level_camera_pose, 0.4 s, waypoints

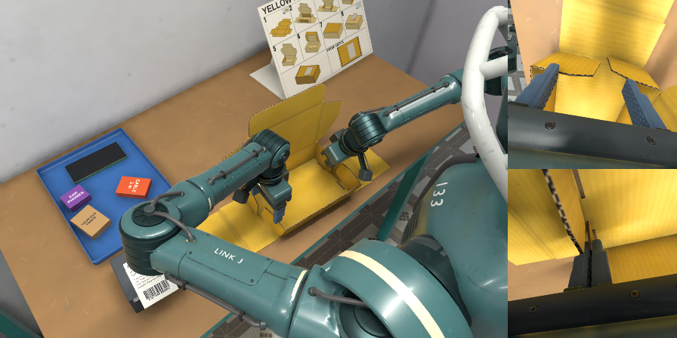R 201 829 694, -22 92 34, -84 0 -55, 2. L 25 788 529, -2 100 6, -56 -6 83, 80. Base. Camera 879, 0 78 63, 100 1 0
R550707423478592534416500445002 L506697382498600506444494583080 B500500500

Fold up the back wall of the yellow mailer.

R551709423479592532416500445004 L503703388501600500444500583080
